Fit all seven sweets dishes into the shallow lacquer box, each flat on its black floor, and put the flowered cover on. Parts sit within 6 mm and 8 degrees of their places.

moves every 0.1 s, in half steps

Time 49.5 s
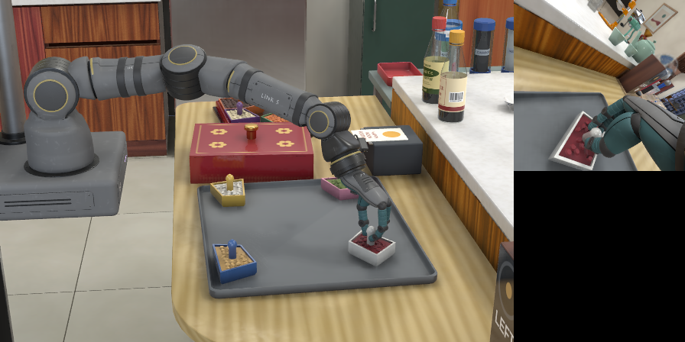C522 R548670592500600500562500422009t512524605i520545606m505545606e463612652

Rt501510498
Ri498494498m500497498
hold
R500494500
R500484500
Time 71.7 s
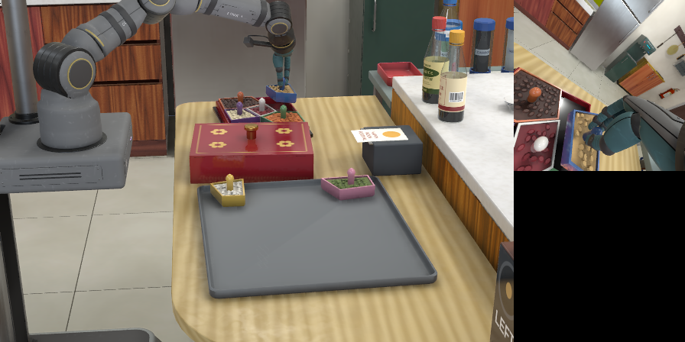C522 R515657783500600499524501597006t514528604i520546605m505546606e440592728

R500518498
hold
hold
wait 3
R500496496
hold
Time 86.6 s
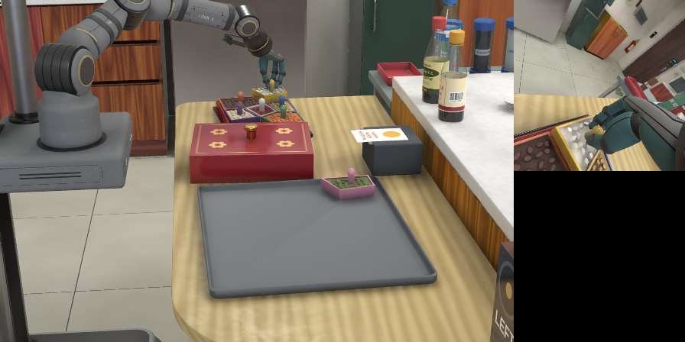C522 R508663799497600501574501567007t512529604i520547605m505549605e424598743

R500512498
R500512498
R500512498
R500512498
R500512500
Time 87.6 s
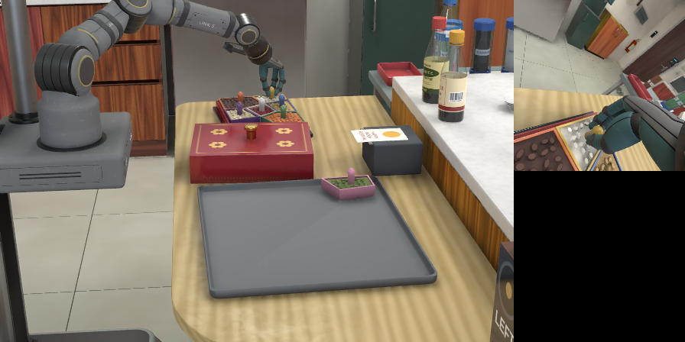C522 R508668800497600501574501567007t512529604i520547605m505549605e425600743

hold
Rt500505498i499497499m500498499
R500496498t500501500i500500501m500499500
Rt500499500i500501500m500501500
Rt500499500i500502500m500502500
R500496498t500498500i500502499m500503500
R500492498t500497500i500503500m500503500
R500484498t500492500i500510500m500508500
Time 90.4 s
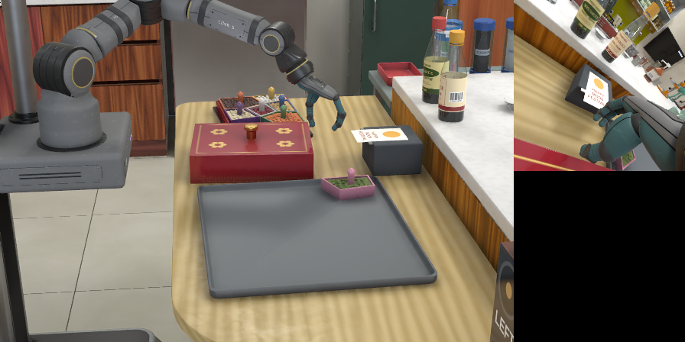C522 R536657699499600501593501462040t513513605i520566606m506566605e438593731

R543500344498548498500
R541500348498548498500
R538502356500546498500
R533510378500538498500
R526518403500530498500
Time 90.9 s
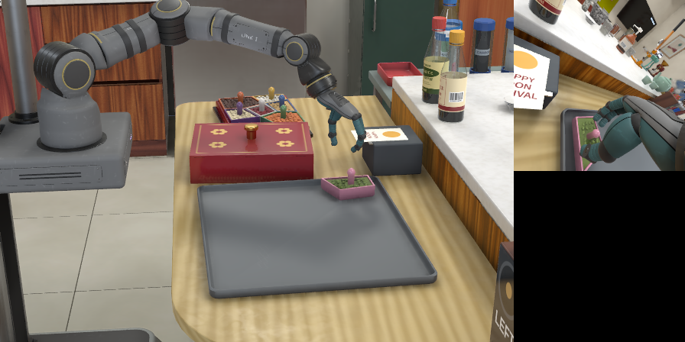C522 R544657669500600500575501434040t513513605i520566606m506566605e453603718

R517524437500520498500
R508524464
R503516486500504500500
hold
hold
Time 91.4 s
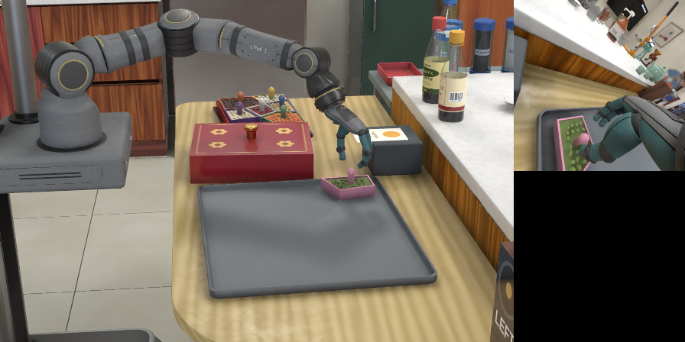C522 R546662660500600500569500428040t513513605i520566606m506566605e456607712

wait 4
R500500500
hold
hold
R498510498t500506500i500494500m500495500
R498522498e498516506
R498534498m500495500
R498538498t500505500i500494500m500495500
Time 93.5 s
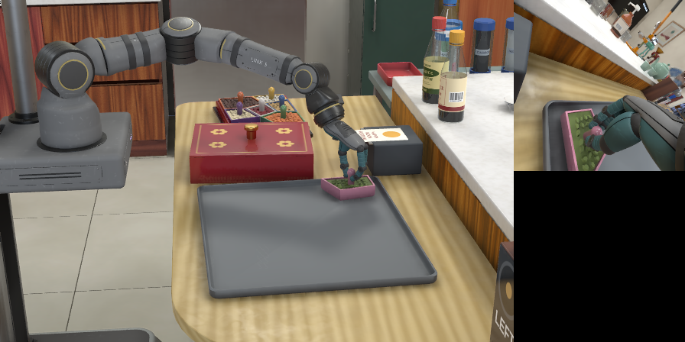C522 R546670660500600500569500428009t513527605i521548606m506548606e457611713

Rt501513496i499494498m499497498
Rt501513496
Ri498493498m500496498
Rt501511497
hold
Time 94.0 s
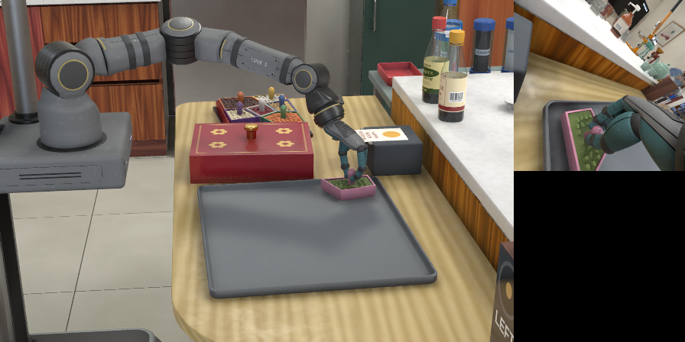C522 R546670660500600500569500428007t513529605i520547606m505549605e457611713

hold
R500488500
R498472500
R498442502500498500500
R496416508500492500500
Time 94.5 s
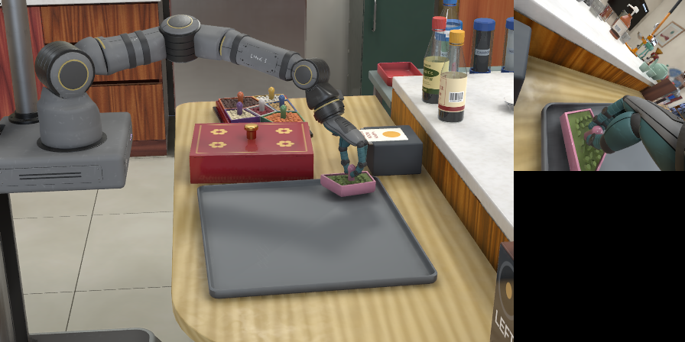C522 R546666660500600500569500428007t512529605i520547606m505549605e457609713

R495404526500474500500
R492408546500454500500e471426517
R487434565500438500500e465424520
R485462573500430500500
R483484573500428500500
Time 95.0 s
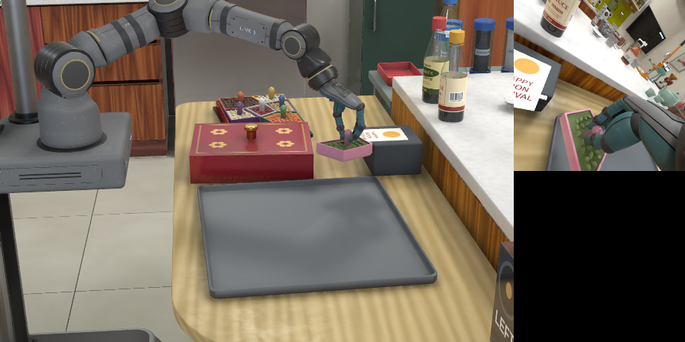C522 R544651670500600500588500452007t512529605i520547606m505549605e451595716

R481494573500426500500
R479498573500428500500
R477498573500428500500e477450481
R475498571500428500500e481460481
R473498571500426500500
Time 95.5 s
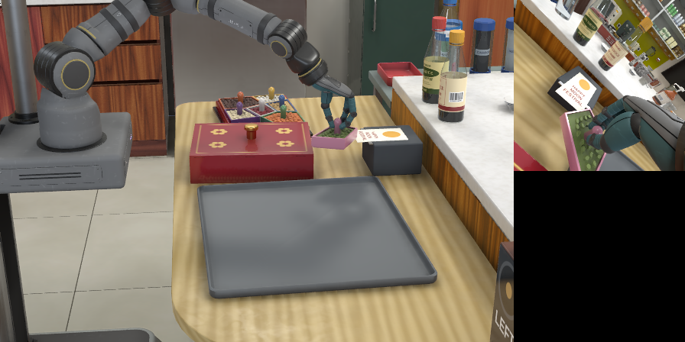C522 R540650685500600500600500502007t512529605i520547606m505549605e445583713

R469498571500426500500
R469498571500426500500
R467498569500428500500
R465498570500428502500
R463498570500428502500e500496494
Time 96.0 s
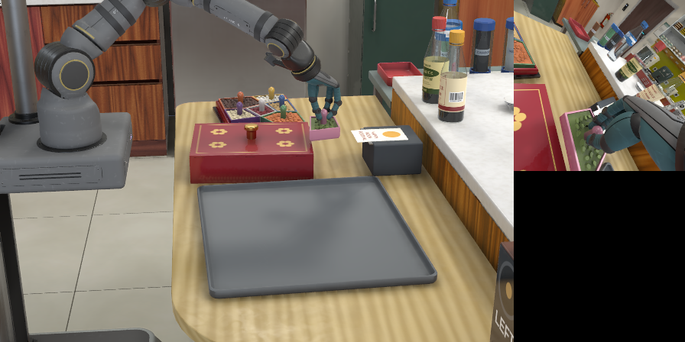C522 R533650700500600500585500552007t512529605i520547606m505549605e443578709

R461498570500428502500e502500498
R459498570500428500500e504502500
R457500568502428500500e504504500
R455498568502428500500
R453498568502428502500
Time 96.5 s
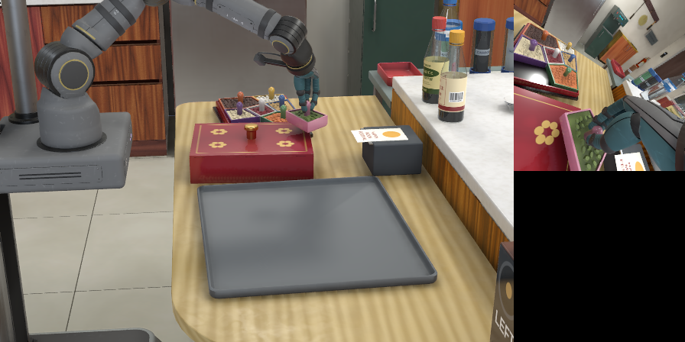C522 R525650715500600500548500588007t512529605i520547606m505549605e443578709

R451498568500428502500
R449498568500428500500
R447498568500428500500
R445498566500428500500
R443498567500428502500
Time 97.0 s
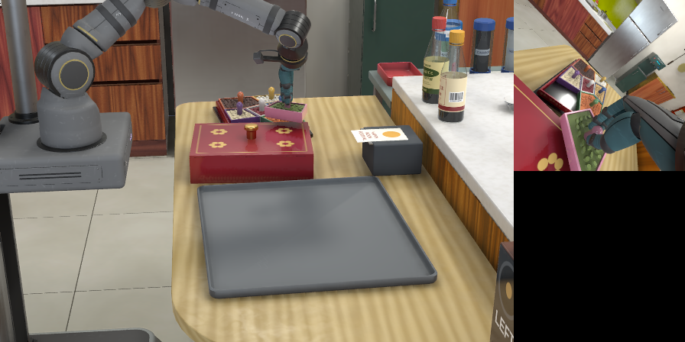C522 R514650729500600500498500600007t512529605i520547606m505549605e444579711

R441498567500428502500t503511497e499516526
R439500567500428502500
R437502567500428500500
R437506565500430500500
R440516559500434500500
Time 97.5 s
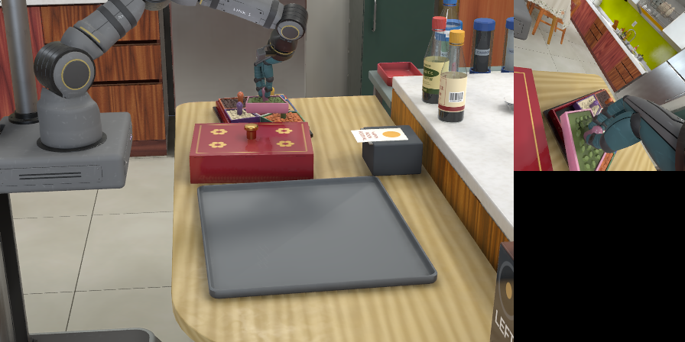C522 R502651743500600500449500586007t513529605i520547606m505549605e443582716

R448532548500446502500
R460544538500458502500
R475546523500474500500
R486536511502486500500
R496522502
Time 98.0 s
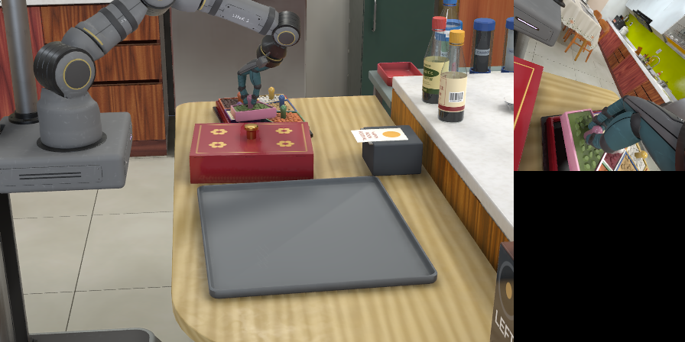C522 R494659751500600500426500568007t513529605i520547606m505549605e443586720

hold
hold
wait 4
R500496496
Rt501510496m500495497
hold
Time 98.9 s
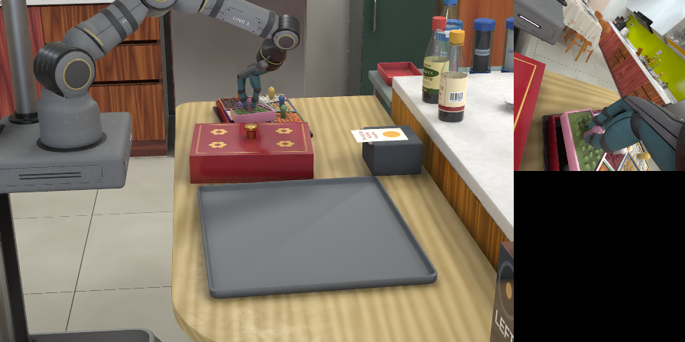C522 R494660751500600500426500567007t513529605i520547606m505549605e443587720

R500498498
hold
hold
R500500498498502502500
R502502498494508504500
R502504498494510504500
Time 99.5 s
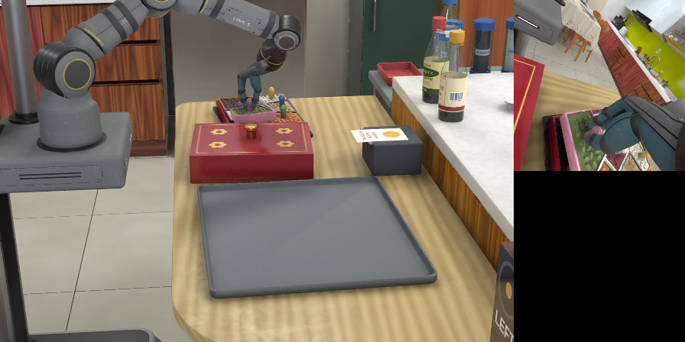C522 R494660751499600499427500569007t513529604i520547606m505548605e444587720

R502508498
R500510498498504502500
R500512498e500510508
R500512498
R500512500
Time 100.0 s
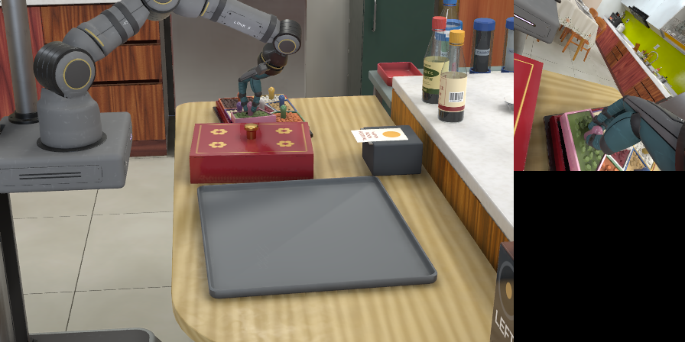C522 R494663751497600497429500571007t513529604i520547606m505548605e444589721

R500512498
R500512498
R500512498
R500512498
R500512498
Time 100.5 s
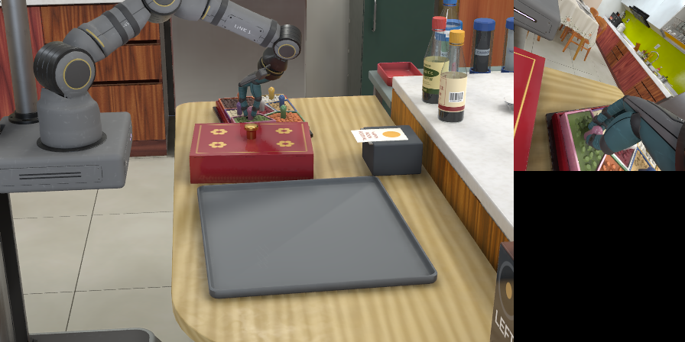C522 R494666751497600497429500571007t513529604i520547606m505548605e445590722

R500510498
R500510498
R500512500
R500510500
hold
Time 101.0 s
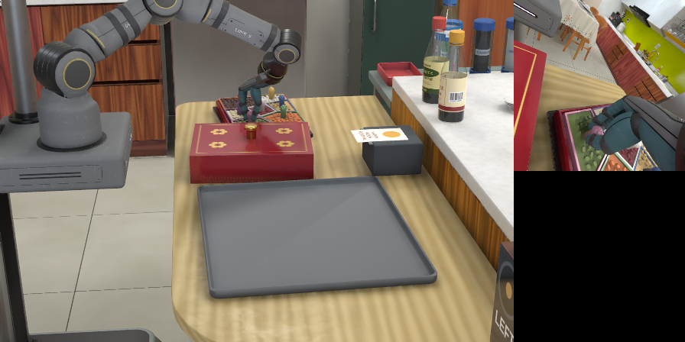C522 R494668751497600497429500571007t513528604i520547606m505548605e445591722

hold
Rt501508498i499495498m500497499
Rt500503500i500498500m500499500
R500498498t500499500i500501500m500501500
Rt500499500i500502500m500501500
Rt500498500i500502500m500502500
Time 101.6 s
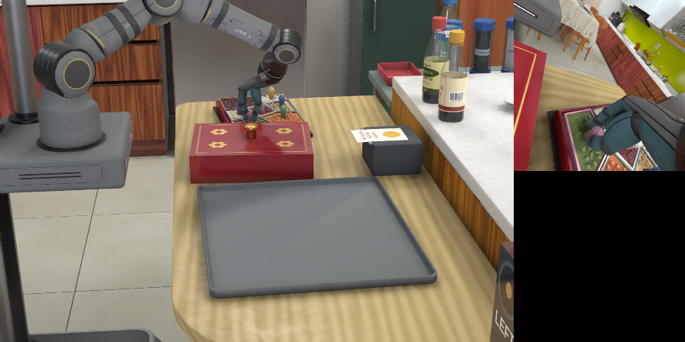C522 R494668751497600497429500571010t512527605i521548606m506549605e445591722

R500494498t500498500i500503500m500503500
R500484498t500495500i500507500m500506500
R500470496t500490499i499514499m500512500
R502444494t500485499i499516499m500516500
R501422482500504500500t500483499i499518499m500518500
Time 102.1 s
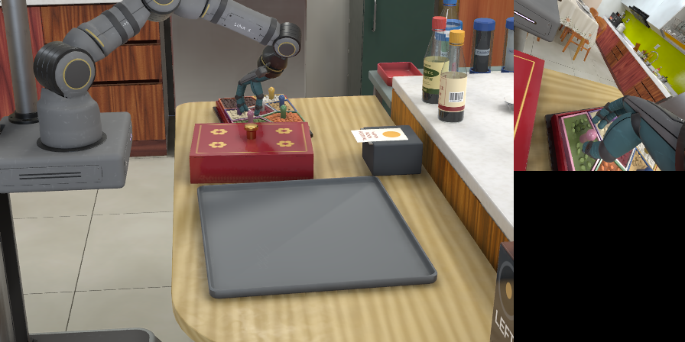C522 R494663751497600497429500571036t512515604i520563605m506564605e444589721

R502414448500512498500t500487500i500514500
R500424408502522498500m500507500e472434465
R500452370502530498500e474438457
R502476352502534498500i500501500e482450453
R501492348502534498500e492460450
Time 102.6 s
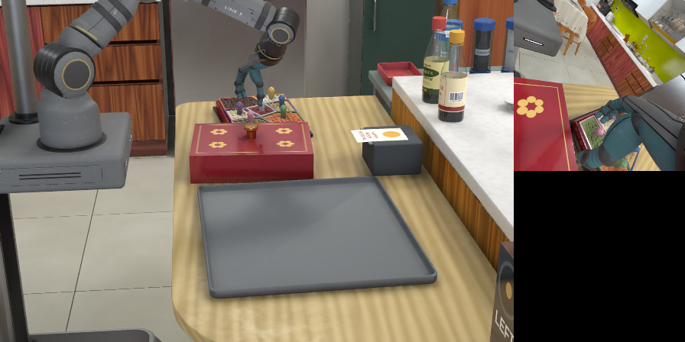C522 R494651729499600499443500582057t512505604i520574606m506573605e440577714

R502498354502534498500e498470452
R501502374502528498500e502482460
R499506396502524498500
R501510428500516500500
R500510454500510500500
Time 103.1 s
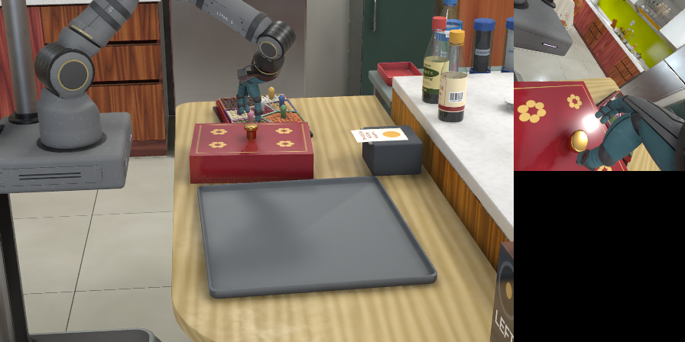C522 R494652707500600500459500591057t512504604i520574606m506573605e440573706

R501508478
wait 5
R500500500
hold
hold
R502512500t500506500i500496500m500495500
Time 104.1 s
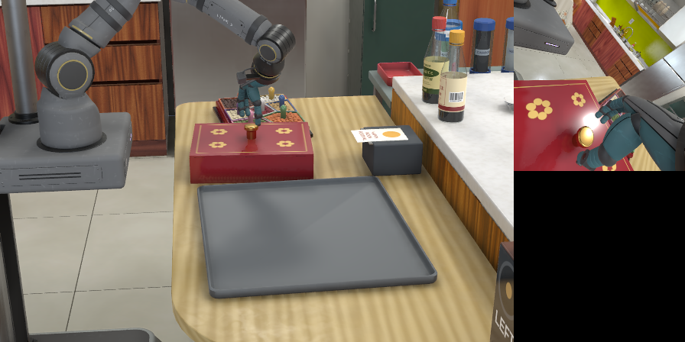C522 R494653705500600500460500592057t512505604i520574606m506573605e441573705

R502526500
R502538500i500496500m500495500
R502542500t500505500i500496500m500495500
R502540500t500504500i500496500m500495500
R500534498t500504500i500496500m500495500
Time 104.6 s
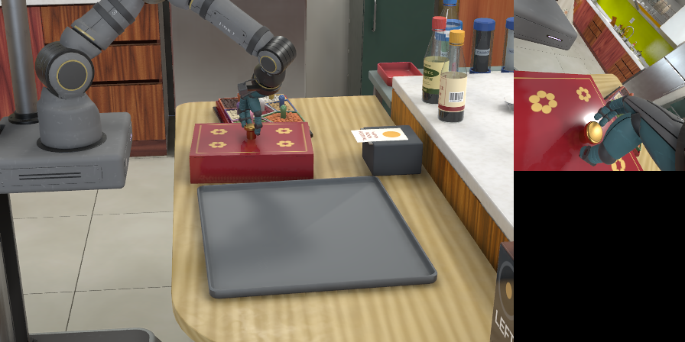C522 R495660705500600500460500592043t512512604i520568606m506566605e443576705

R500520498t500504500i500495500m500495500
Rt500504500i500495500m500495500
Rt500504500i500494500m500495500
R500500500t500504500i500494500m500495500
Rt500504500i500494500m500495500
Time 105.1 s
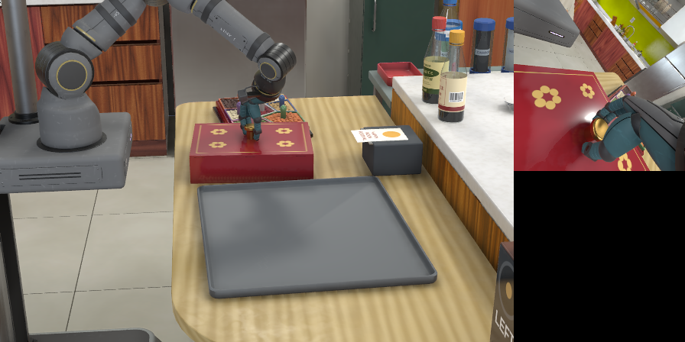C522 R495663705500600500460500592030t513517604i520560606m506559605e444577705

Rt500504500i500494500m500495500
Rt500504500i500494500m500495500
Rt500504500i500494500m500495500
Rt500504500i500494500m500495500
Rt500504500i500499499m500495500
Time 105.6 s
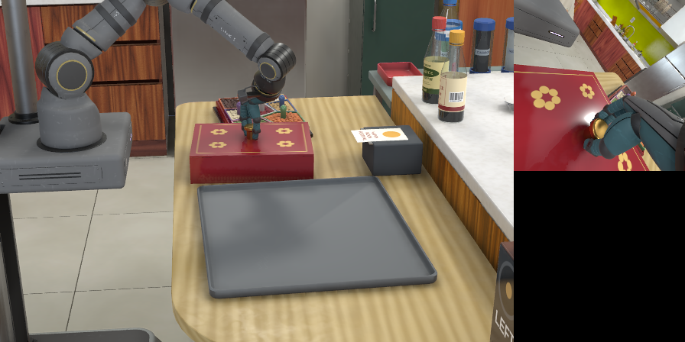C522 R495663705500600500460500592018t513522605i520553606m506552605e444577705

Rt500501500i500497499m500499500
Rt501507498i499495498m500498498
Rt501512496i499493498m499496497
Rt501513496i499493498
Ri499492498m500495498
hold
Rt501512497
hold
R500492498m499495498
R500482498t501513496
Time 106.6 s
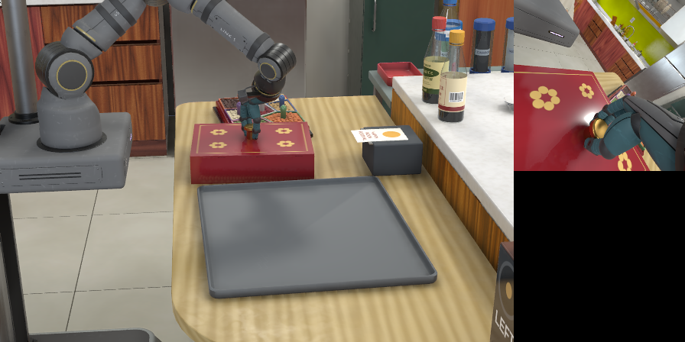C522 R495663705500600500460500592015t513523604i521551606m506550605e444577705

R500458500i498492497e486484503
R500430502500502500500e476474501
R502400510500506500500e462462500
R503376522500514500500e452454494
R504380538500522500500
